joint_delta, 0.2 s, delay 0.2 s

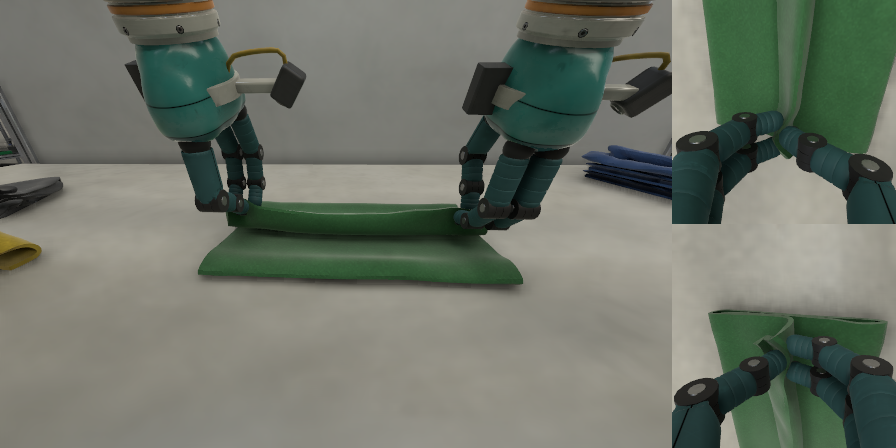R joints 98 67 -70 139 66 -90 -83, 428 -145 851, 37 -1 -93, -93 3 -37, 0, tips 0 -6 142, 12 9 144, -12 8 144. L joints 112 62 -83 134 -111 82 -83, 439 105 854, 36 -1 -93, -93 5 -36, 0, tips 0 5 141, 12 -8 145, -12 -8 144. Torso joints 387. Base. Head 0 25. Camera 188 0 944, 91 0 -42, 0 -100 0

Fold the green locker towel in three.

R502502504494521503490513t500489504i500507502m500508502 L509503497493524493490513t500512504i500493502m500492502 E500500
